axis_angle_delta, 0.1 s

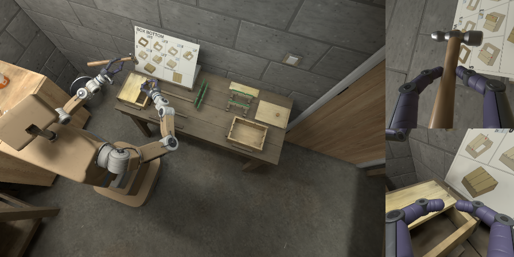R 574 -109 125, 60 76 -25, 79 -62 1, 15, tips 0 -16 130, 0 16 130. L 593 46 248, 82 -50 29, 19 -24 -95, 15, tips 0 16 145, 0 -16 146. Base. Camera -14 -662 1385, 29 12 -95, 35 -94 -1

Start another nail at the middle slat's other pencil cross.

right position: 0.0 0.1 0.0; thumb: 0.0 0.0 0.0; index: 0.0 0.0 0.0
left position: 0.0 0.0 0.1; rotation: -0.89 -0.45 0.08 0.4; gripper: 0.1; thumb: 0.0 -2.7 -1.4; index: 0.0 3.7 -2.3
base: 0.0 0.0 0.0
